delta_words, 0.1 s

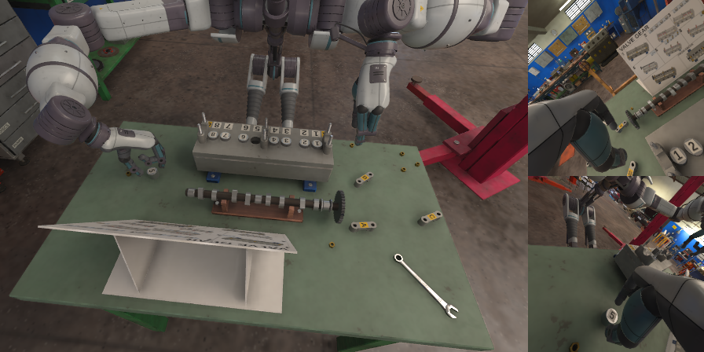R -328 606 496, 4 100 -8, 89 0 46, 26, tips 21 26 153, 22 91 155, 9 54 93. L 250 429 483, 10 100 -1, 10 0 100, 25, tips 22 -26 153, 22 -90 155, 8 -54 93. Base. Camera 651, 2 79 61, 100 -3 0

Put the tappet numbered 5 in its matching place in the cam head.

R down 12 cw 2 open 1t500500500i500500500m500500500 L right 0 close 1t500500500i500500500m500500500
